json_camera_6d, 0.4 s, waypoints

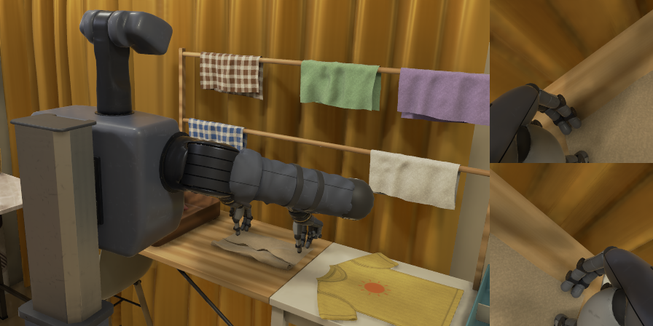R 181 262 1507, -2 96 29, 51 -24 83, 27, tips 15 26 124, 24 68 126, 7 68 125, -10 40 66, -21 39 60. L -12 224 1614, -3 96 29, -51 24 -83, 27, tips 15 -26 124, 24 -68 125, 6 -68 125, -10 -40 66, -21 -39 60. Base. Camera 680, 4 -96 -28
{"right": {"position": [0.181, 0.262, 1.507], "rotation": [-0.862, -0.168, 0.478, 0.506, -0.240, 0.828], "gripper": 0.027, "thumb": [0.015, 0.026, 0.124], "index": [0.024, 0.068, 0.126], "middle": [0.007, 0.068, 0.125], "ring": [-0.010, 0.040, 0.066], "little": [-0.021, 0.039, 0.060]}, "left": {"position": [-0.012, 0.224, 1.614], "rotation": [0.862, 0.172, -0.477, -0.506, 0.236, -0.830], "gripper": 0.027, "thumb": [0.015, -0.026, 0.124], "index": [0.024, -0.068, 0.125], "middle": [0.006, -0.068, 0.125], "ring": [-0.010, -0.040, 0.066], "little": [-0.021, -0.039, 0.060]}, "base": [0.000, 0.000, 0.000]}

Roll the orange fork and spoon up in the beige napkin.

{"right": {"position": [0.181, 0.264, 1.508], "rotation": [-0.862, -0.167, 0.479, 0.507, -0.237, 0.829], "gripper": 0.020, "thumb": [0.016, 0.033, 0.123], "index": [0.023, 0.062, 0.125], "middle": [0.007, 0.064, 0.124], "ring": [-0.010, 0.040, 0.065], "little": [-0.021, 0.039, 0.059]}, "left": {"position": [-0.012, 0.227, 1.615], "rotation": [0.862, 0.173, -0.476, -0.506, 0.243, -0.828], "gripper": 0.020, "thumb": [0.016, -0.033, 0.122], "index": [0.024, -0.065, 0.124], "middle": [0.006, -0.065, 0.124], "ring": [-0.010, -0.040, 0.066], "little": [-0.021, -0.039, 0.059]}, "base": [0.000, 0.000, 0.000]}
